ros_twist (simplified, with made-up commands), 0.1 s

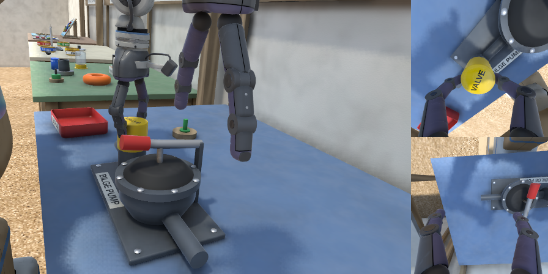R 334 -228 221, 0 0 -100, 0 100 0, 126, tips 0 -74 146, 0 74 147. L 317 78 106, -1 0 -100, -61 -79 0, 50, tips 0 32 145, 0 -35 146. Base. Camera 211 -495 305, 40 85 -34, 91 -39 10

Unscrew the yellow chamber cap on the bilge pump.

right_twist: {linear: {x: 0.000, y: 0.000, z: 0.000}, angular: {x: 0.00, y: 0.00, z: 0.00}}
right_gripper: {position: 0.126}
right_thumb: {thumb_x: 0.000, thumb_y: 0.000, thumb_z: 0.000}
right_index: {index_x: 0.000, index_y: 0.000, index_z: 0.000}
left_twist: {linear: {x: 0.000, y: 0.000, z: 0.000}, angular: {x: 0.02, y: -0.01, z: 1.94}}
left_gripper: {position: 0.036}
left_thumb: {thumb_x: 0.000, thumb_y: 0.000, thumb_z: 0.000}
left_index: {index_x: 0.000, index_y: 0.000, index_z: 0.000}
cmd_vel: {linear: {x: 0.000, y: 0.000}, angular: {z: 0.00}}
